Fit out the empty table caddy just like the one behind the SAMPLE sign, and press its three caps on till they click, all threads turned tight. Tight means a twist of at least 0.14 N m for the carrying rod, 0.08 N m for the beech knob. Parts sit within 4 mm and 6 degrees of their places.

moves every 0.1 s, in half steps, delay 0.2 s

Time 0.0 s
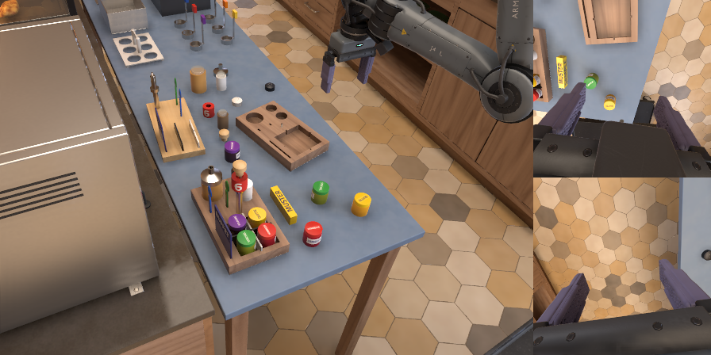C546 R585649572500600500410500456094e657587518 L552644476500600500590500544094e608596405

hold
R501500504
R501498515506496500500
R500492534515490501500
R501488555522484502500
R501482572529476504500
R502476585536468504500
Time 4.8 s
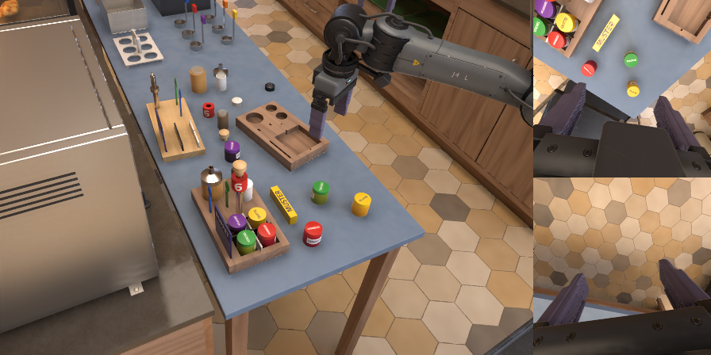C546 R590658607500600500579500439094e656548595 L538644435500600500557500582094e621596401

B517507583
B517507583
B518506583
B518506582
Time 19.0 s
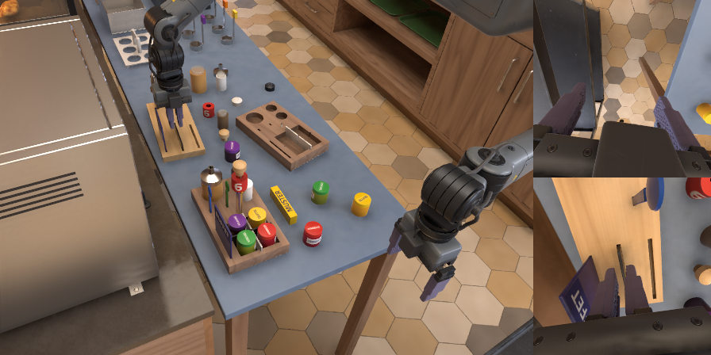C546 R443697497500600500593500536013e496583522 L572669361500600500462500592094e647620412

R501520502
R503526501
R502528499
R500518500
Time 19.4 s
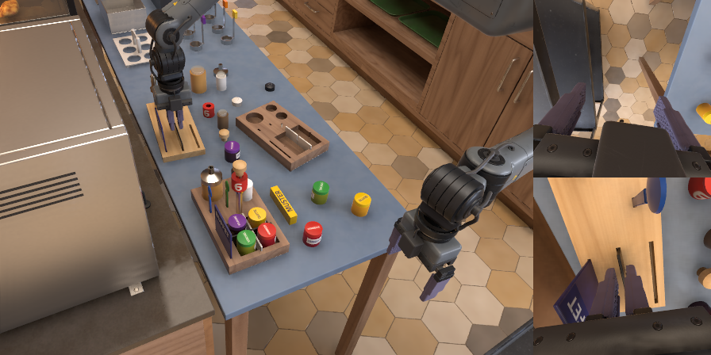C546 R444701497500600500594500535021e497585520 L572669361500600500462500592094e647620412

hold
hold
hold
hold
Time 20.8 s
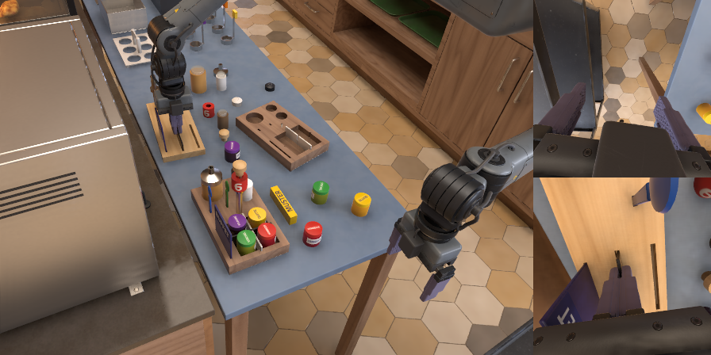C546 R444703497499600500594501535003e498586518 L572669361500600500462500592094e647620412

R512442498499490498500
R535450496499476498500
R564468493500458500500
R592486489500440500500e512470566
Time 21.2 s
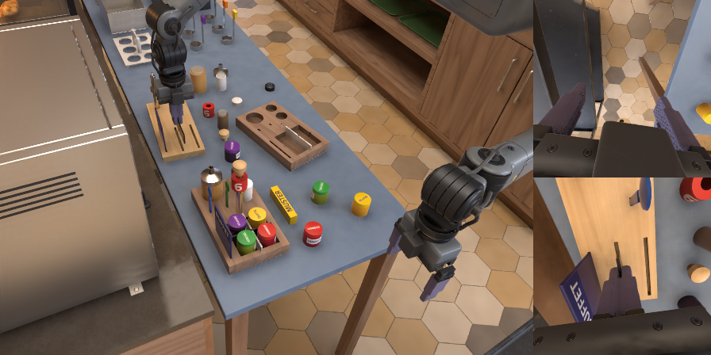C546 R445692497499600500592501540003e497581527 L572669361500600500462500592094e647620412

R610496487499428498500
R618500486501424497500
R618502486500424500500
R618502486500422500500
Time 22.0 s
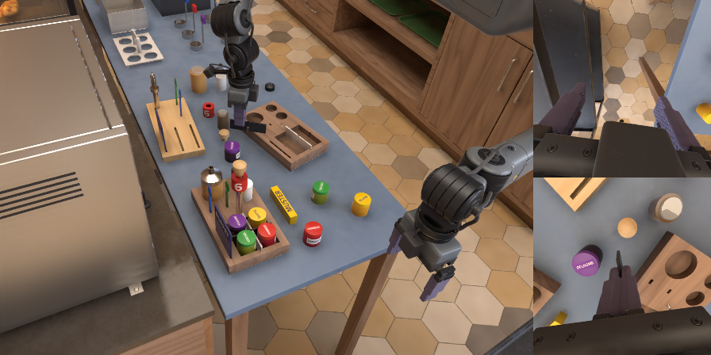C546 R492690492499600500509500600003e502573549 L572669361500600500462500592094e647620412

R613500488500424500500
R596500488500436500500
R578502492499448498500
R547506493499468498500
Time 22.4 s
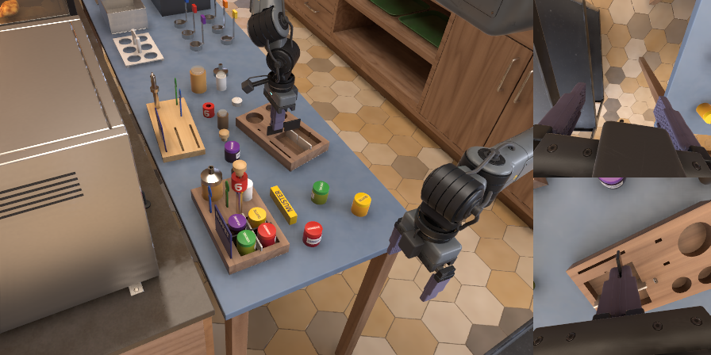C546 R520690489499600500449500586003e503575549 L572669361500600500462500592094e647620412

R521510499500486500500
R508506499
hold
R500500500500500500500
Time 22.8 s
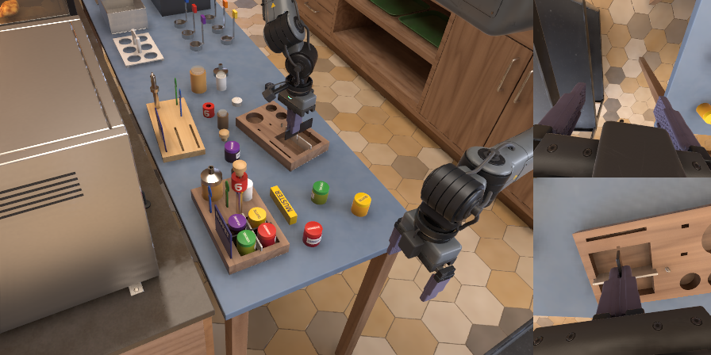C546 R526691488500600500436500577003e503577547 L572669361500600500462500592094e647620412

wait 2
R500504500
R498510501502498499500
R500518500
R500524500501500502500
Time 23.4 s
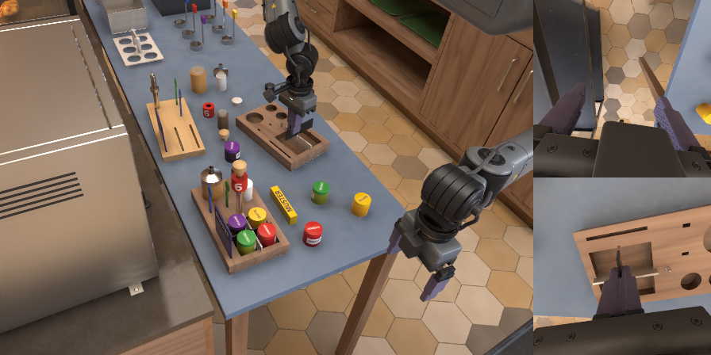C546 R526691488500600500436500577003e504577547 L572669361500600500462500592094e647620412

R500526500
R500526500
R500522500
R498518501
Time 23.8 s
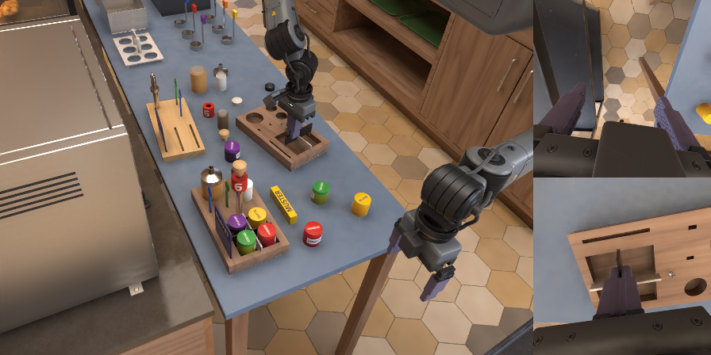C546 R526696489499600500435499576003e504580545 L572669361500600500462500592094e647620412

R500514500
R500510500
R500506500
hold
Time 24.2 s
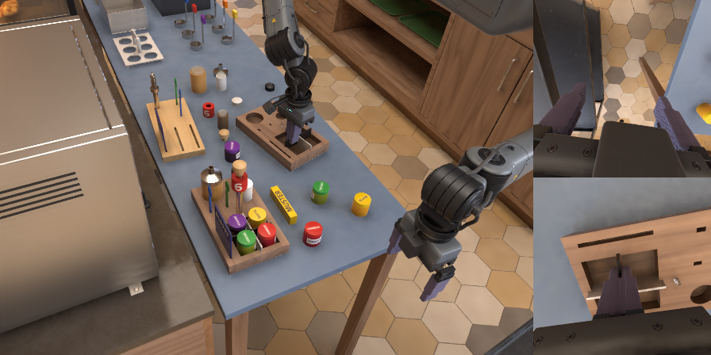C546 R526700488499600500436499576003e504582544 L572669361500600500462500592094e647620412

hold
R500502500500500500519
hold
hold
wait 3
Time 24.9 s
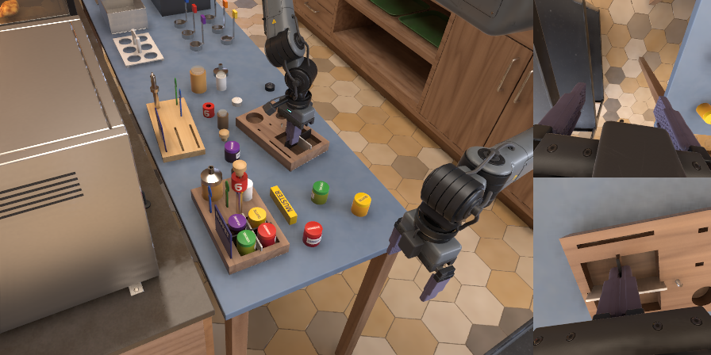C546 R526701488499600500435499576003e505582544 L572669361500600500462500592094e647620412

hold
hold
R500496500
R500486500
R497474499
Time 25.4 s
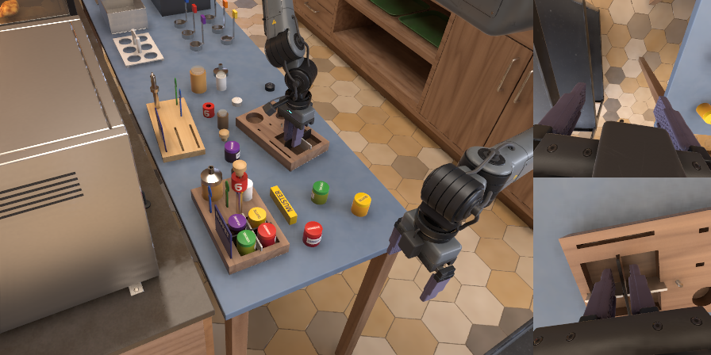C546 R526701488499600500435499576022e505582544 L572669361500600500462500592094e647620412

R499472498
R504476492500496500500
R512488468501488497500e484504468
R522496438501478497500e477520434
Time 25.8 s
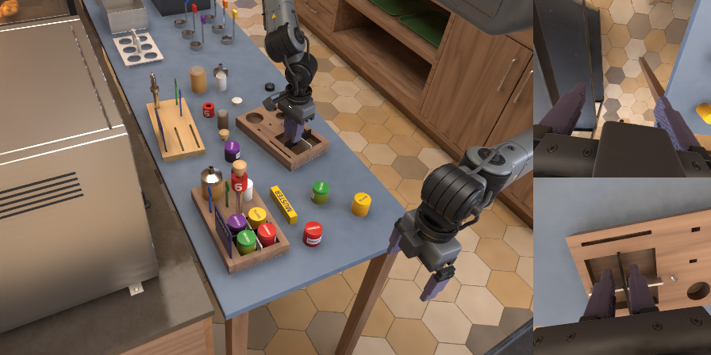C546 R526697488499600500435499576022e504580545 L572669361500600500462500592094e647620412

R532500407500468500500e477532404
R540502389500460500500
R543502380500456500500
R543500381500456500500
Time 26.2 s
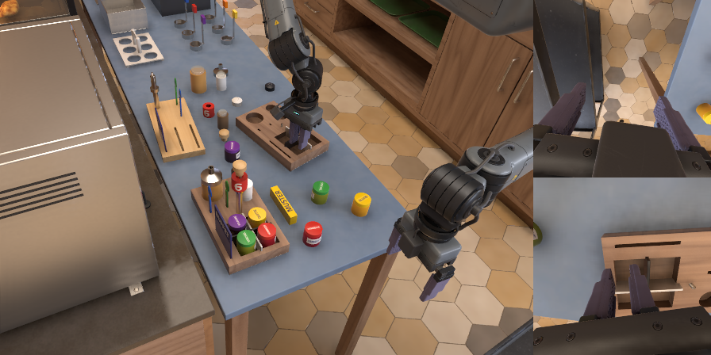C546 R531695476500600500424500565022e500584532 L572669361500600500462500592094e647620412

R539498394500460500500
R533500411500468500500
R520502446500480500500
R510502475500490500500
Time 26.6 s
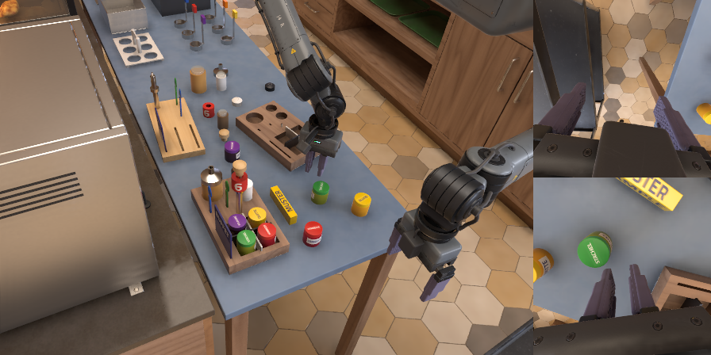C546 R541695448500600500406500535022e501592500 L572669361500600500462500592094e647620412

R502500493
hold
hold
hold
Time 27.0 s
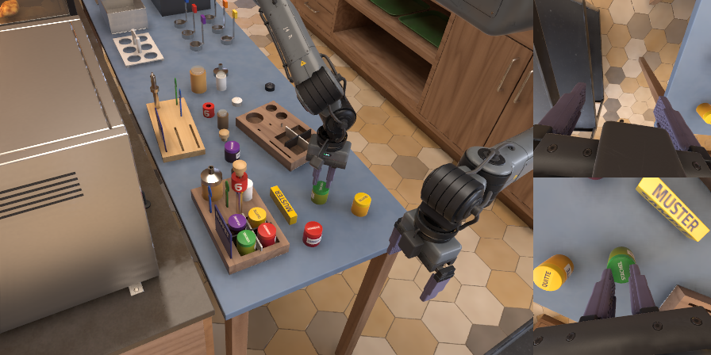C546 R543695443500600500404500528022e502592496 L572669361500600500462500592094e647620412

R501500502500500500539
hold
hold
hold
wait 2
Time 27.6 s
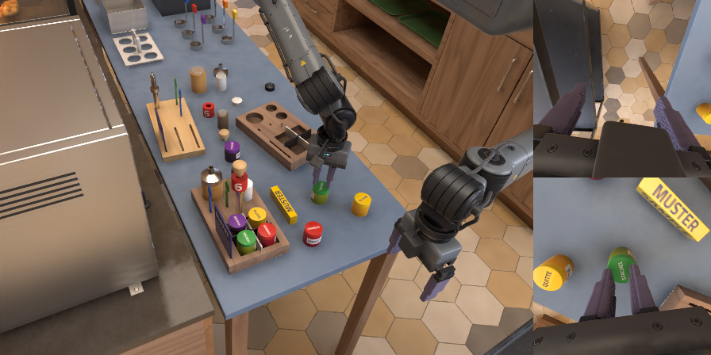C546 R543695443500600500404500528023e502592496 L572669361500600500462500592094e647620412

hold
hold
R500502500
R500508500500494500500
R500516500501488497500
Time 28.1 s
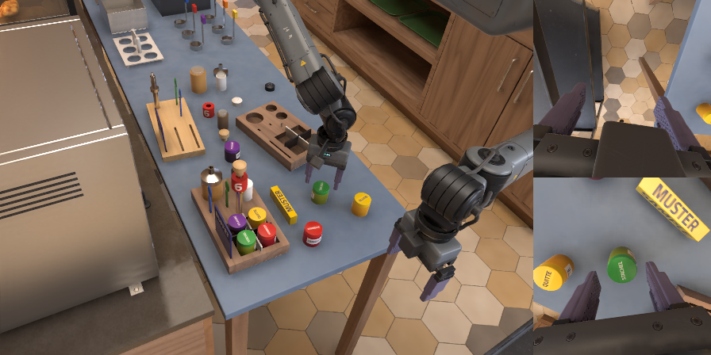C546 R543695443500600500404500528061e502592496 L572669361500600500462500592094e647620412

R500520500501490497500
R500522500500496500500
R500520500
R499516498
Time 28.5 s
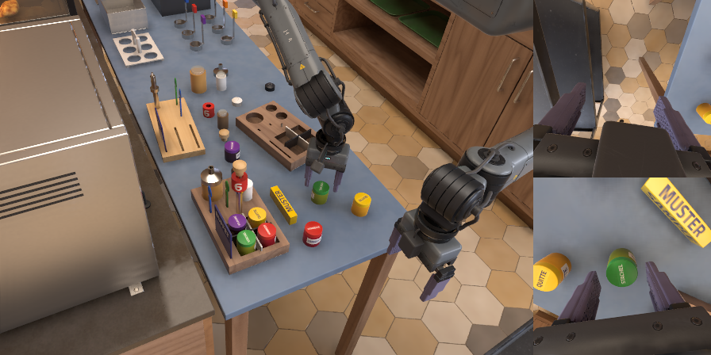C546 R543699443501600501402501522061e503594495 L572669361500600500462500592094e647620412

hold
hold
hold
R500500500500500500460
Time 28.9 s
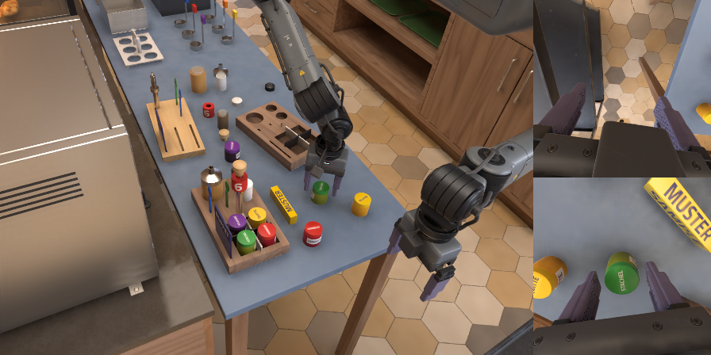C546 R543702443500600500402500522061e504594495 L572669361500600500462500592094e647620412

R500500500500500500460
R500500500500500500460
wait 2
R500500500500500500460
R500500500500500500490
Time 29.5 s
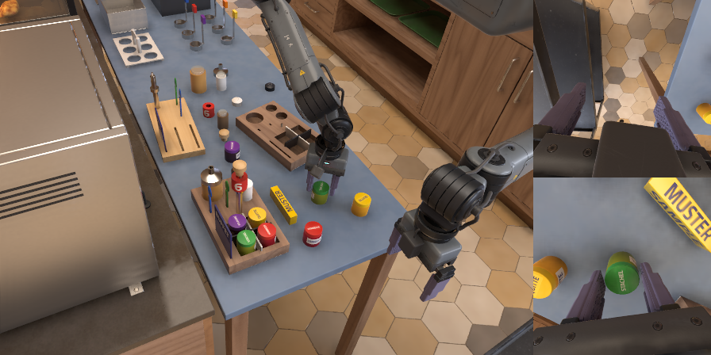C546 R543702443500600500402500522043e504594495 L572669361500600500462500592094e647620412

R500500500500500500490
R501492502500502500490
R499480503500504500500
R494460513500520500500
R490436529500544500500
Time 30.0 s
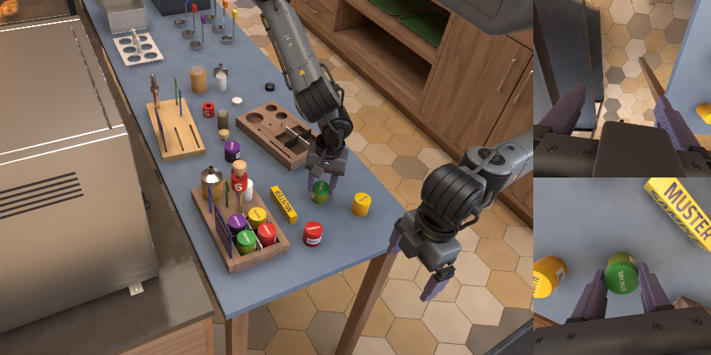C546 R543701443501600500403500523042e504594495 L572669361500600500462500592094e647620412

R486436548500570500500e481480563
R481456558500588500500
R481476563502598499500
R481490565502600499500
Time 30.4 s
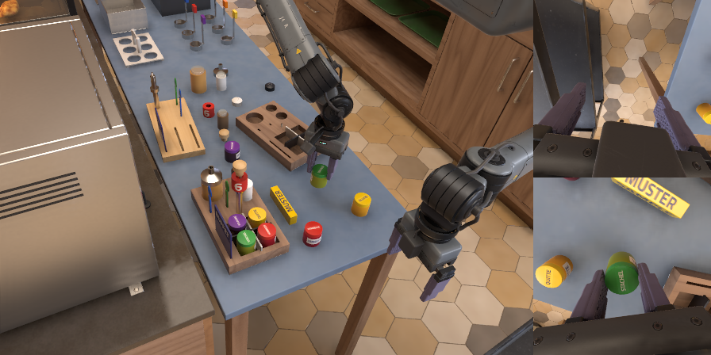C546 R540688450500600499419501559042e500590509 L572669361500600500462500592094e647620412

R479498565501600502500
R479500565500600500500
R479500565500600500500
R479500565500600500500
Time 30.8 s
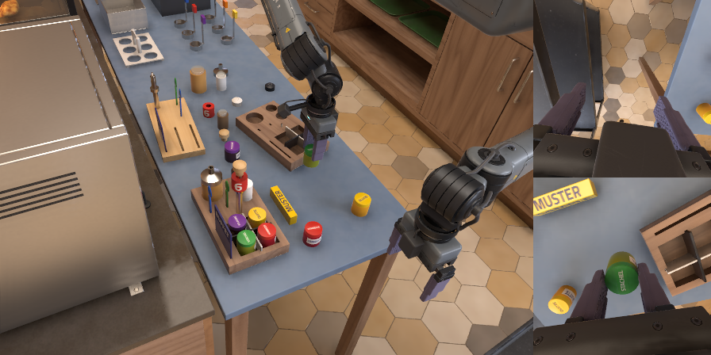C546 R536686465500600500483500598042e503590529 L572669361500600500462500592094e647620412

R483500562500596500500e523480574
R483500558500588500500
R486502542500566500500
R492508524500536500500
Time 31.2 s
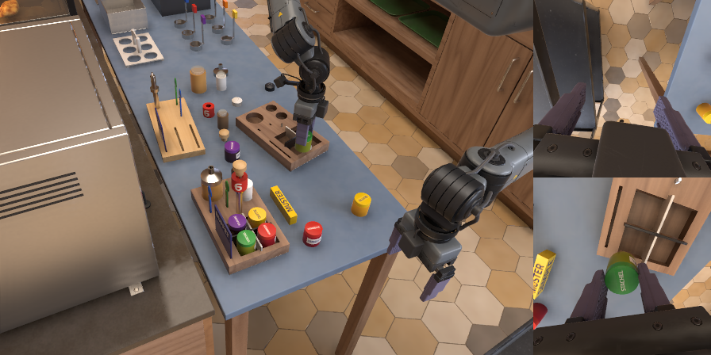C546 R532686477500600500547500588042e507588543 L572669361500600500462500592094e647620412

R497508510500516500500
hold
R500500500
hold
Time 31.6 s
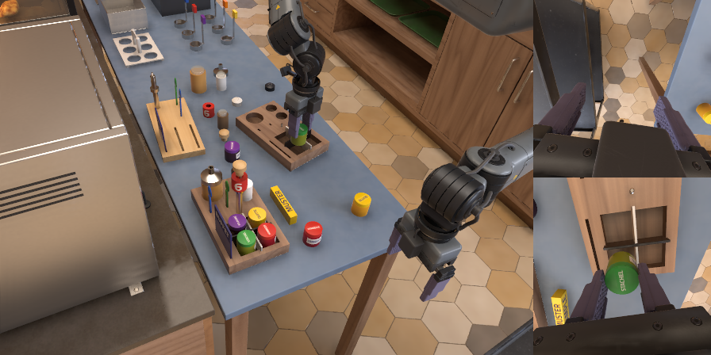C546 R530687483500600500574500568042e511586550 L572669361500600500462500592094e647620412

hold
R499504498500500500500
R499512498
R502528499
R502542499
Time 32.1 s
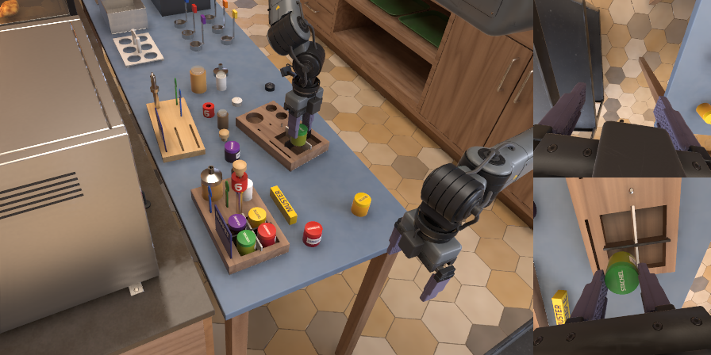C546 R530688483500600500574500568042e511586550 L572669361500600500462500592094e647620412

R500540500
R500532500
R500516500
hold
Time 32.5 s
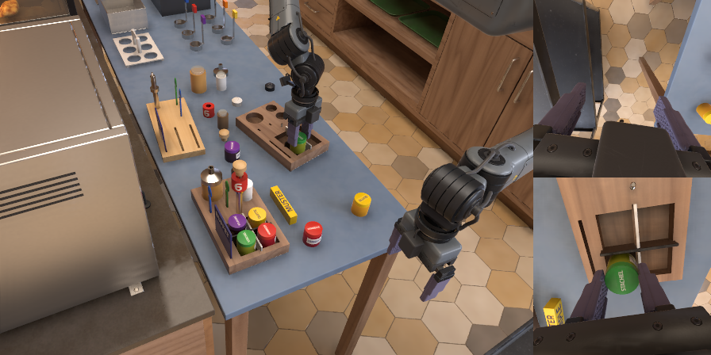C546 R530696483500600500574500568042e512589548 L572669361500600500462500592094e647620412

hold
R501502502500500500510
hold
hold
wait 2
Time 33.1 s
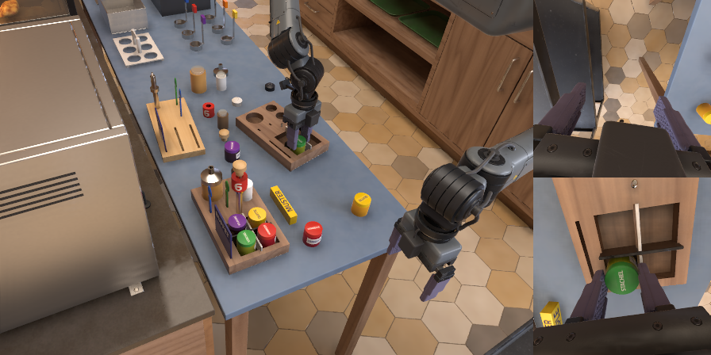C546 R530698483500600499574500568042e512590548 L572669361500600500462500592094e647620412

hold
R499492498
R500480500
R499470498
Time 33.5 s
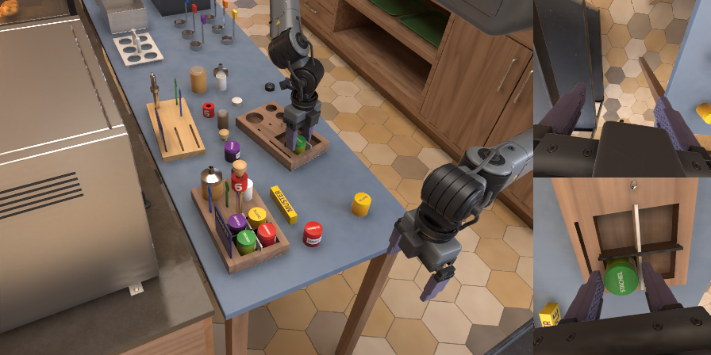C546 R530698483500600500574500568052e512590548 L572669361500600500462500592094e647620412

R499466498
R499472481
R503486456
R506498423e478530425
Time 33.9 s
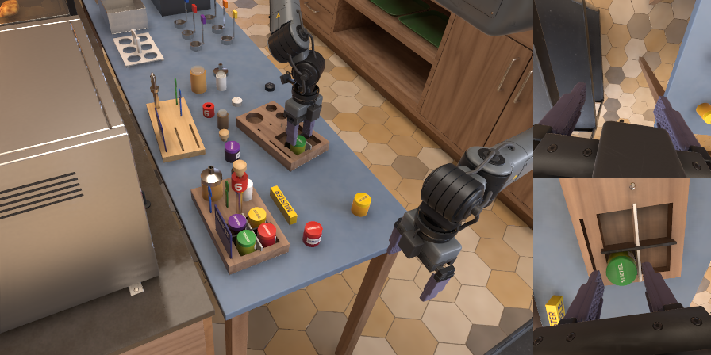C546 R530692483500600499574500568052e512588549 L572669361500600500462500592094e647620412

R508500395500498500500e477540393
R506500378500496500500e483542378
R509500375e490536371
R509500375502498499500
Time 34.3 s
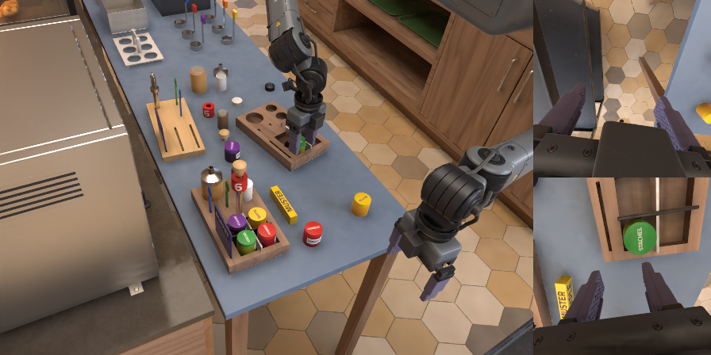C546 R532690464500600499573500568052e507596528 L572669361500600500462500592094e647620412

R508500373500496500500
R510500372
R509500375501498502500
R508502384
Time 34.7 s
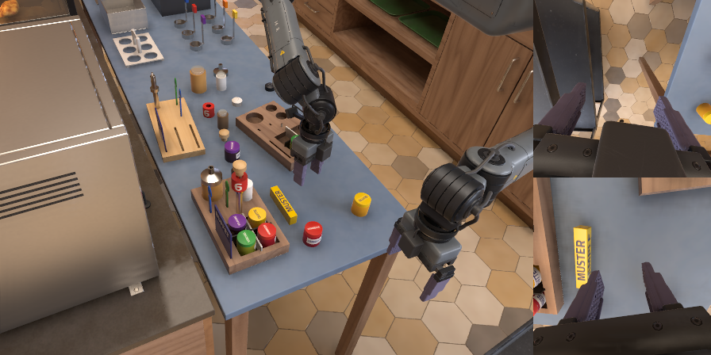C546 R533691440501600500571500570052e508600506 L572669361500600500462500592094e647620412

R507506399500498500500
R505516428500498500500
R502524461
R501522487
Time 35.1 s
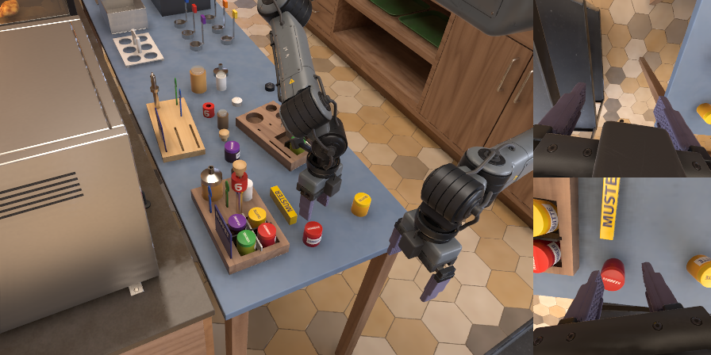C546 R535691414500600500570500571052e514601482 L572669361500600500462500592094e647620412

hold
R500502500
hold
hold
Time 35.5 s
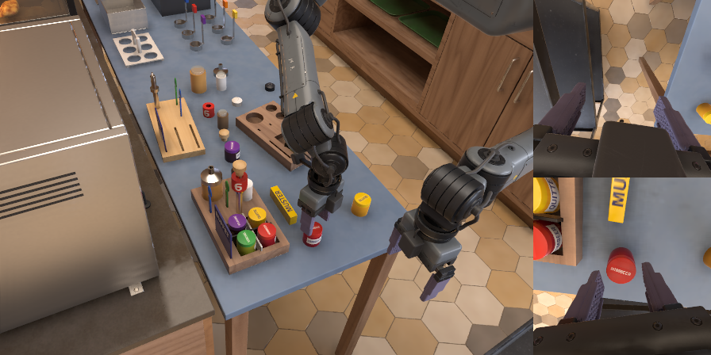C546 R536695409500600500570500571052e517601476 L572669361500600500462500592094e647620412

R499508498500500500509
R499518498500502500500
R500522500
R498522501
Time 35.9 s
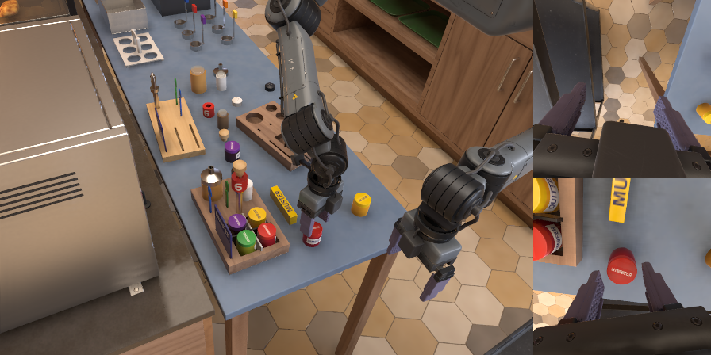C546 R536697409500600500571500571056e518602476 L572669361500600500462500592094e647620412

R498520501
R500516500
R502508499
hold
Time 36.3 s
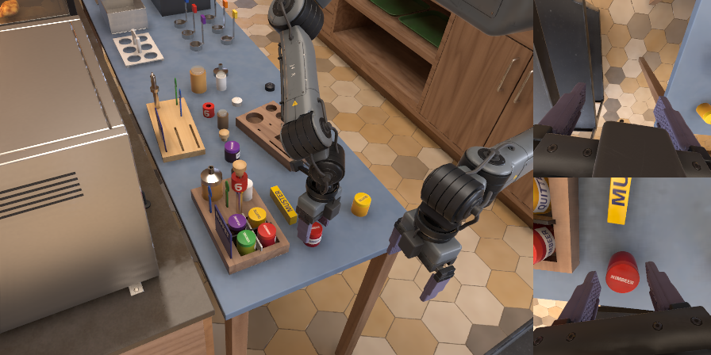C546 R535701409500600500571500571061e519603476 L572669361500600500462500592094e647620412

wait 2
R500500500500500500460
R500500500500500500460
R500500500500500500460
hold
R500500500500500500460
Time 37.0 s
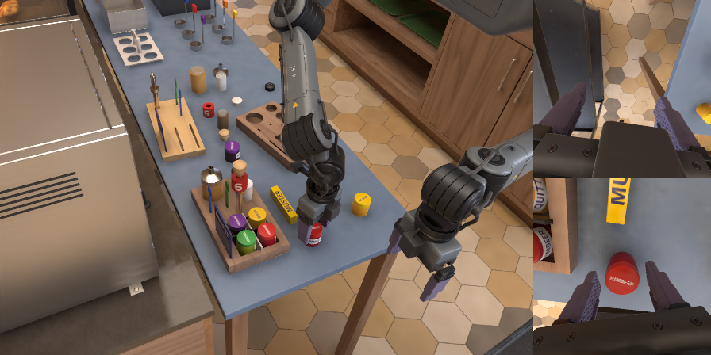C546 R536702409500600500571500571055e519603475 L572669361500600500462500592094e647620412

R500500500500500500460
R500500500500500500490
R500500500500500500490
R501492502500500500490
R500480504500498500500
R499456522500484500500
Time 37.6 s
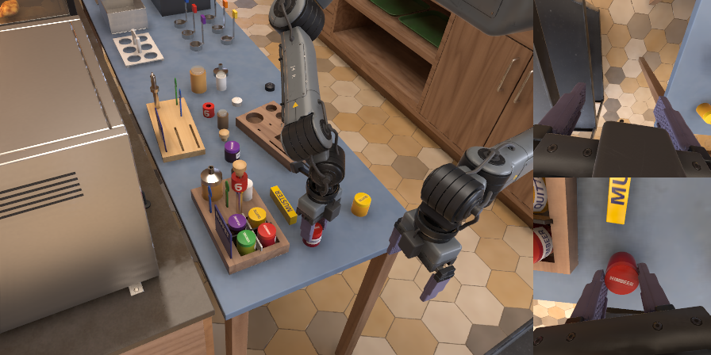C546 R536702409500600500571500571041e519603475 L572669361500600500462500592094e647620412

R502430551500464500500
R502424580500444500500e435460560
R504438607502426499500e432452575
R506458624502414499500e444458589
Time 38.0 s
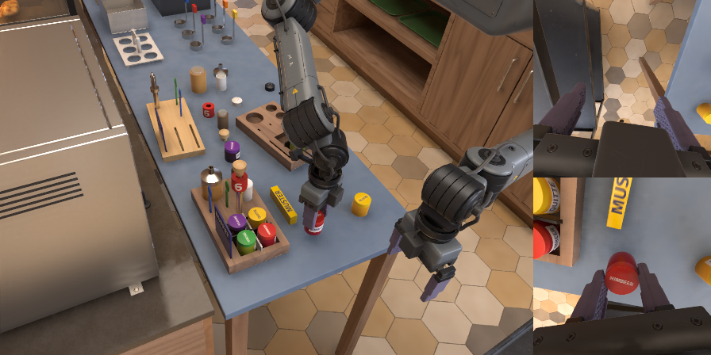C546 R536690416500600499556501583041e510598485 L572669361500600500462500592094e647620412

R510480631502410499500e458466599
R511494633502410499500
R508500629502410499500
R507500628500410500500
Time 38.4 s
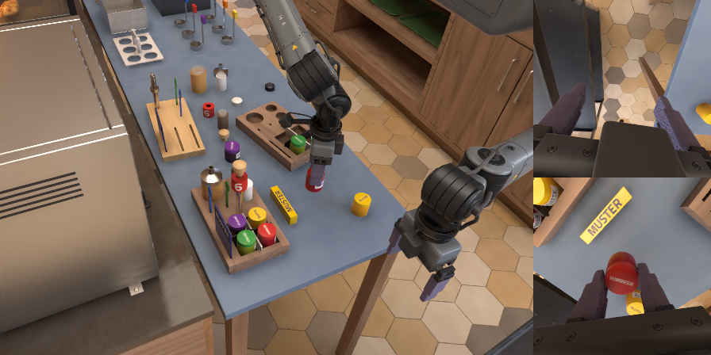C546 R537682439499600500504500600041e501592500 L572669361500600500462500592094e647620413

R508500629500408500500
R507500628500410500500
R507500621500414500500e510448612
R507504600500430500500
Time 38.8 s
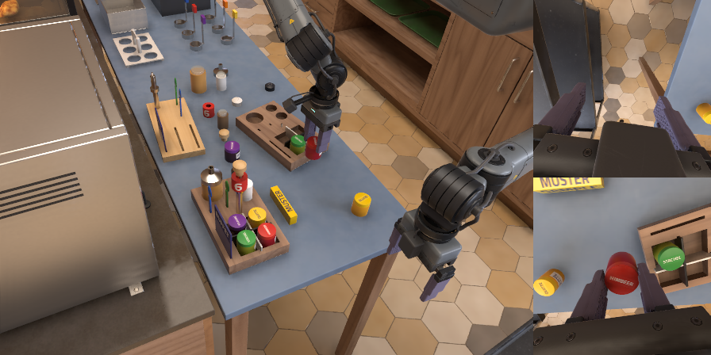C546 R539682468499600500439500580041e498584524 L572669361500600500462500592094e647620413

R504510569500450500500
R503518537502472499500e520496542
R499526513502488499500
R501524502
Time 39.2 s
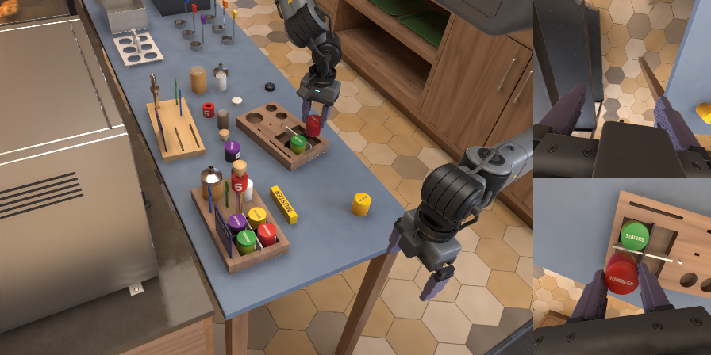C546 R540683490499600500408500539041e501575544 L572669361500600500462500592094e647620412

hold
R500502500
hold
hold
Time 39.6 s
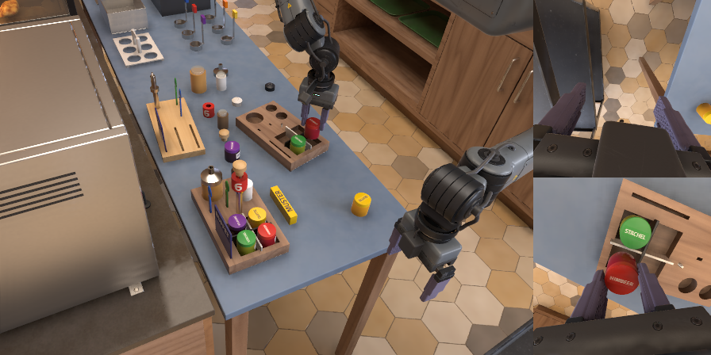C546 R540688491500600500406500534041e503577546 L572669361500600500462500592094e647620412

R500502500
R501510502500498500500e509508512
R501528502e518520515
R501542502
